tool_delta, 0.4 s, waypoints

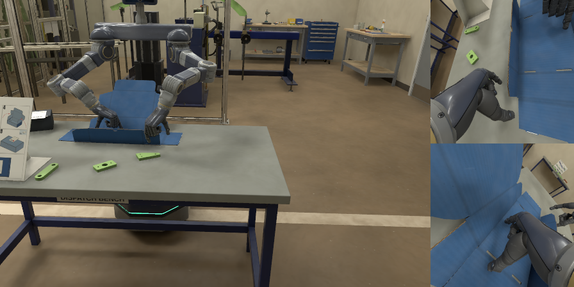R -501 590 1502, -1 100 -1, 98 1 19, 74, tips 15 -13 122, 15 108 123, 6 44 75, -9 41 66, -21 39 59. L -238 547 1336, 16 97 18, 86 -23 47, 51, tips 15 -2 125, 15 -92 125, 6 -44 74, -10 -40 66, -22 -39 60. Base. Camera 601, 1 40 92, 100 -2 0

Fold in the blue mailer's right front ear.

R500499516499501502485t504506502i498502498m500500501l500499500 L484514526509502509500t500500500i500500500m500500499r500499500l500500500 B500500500
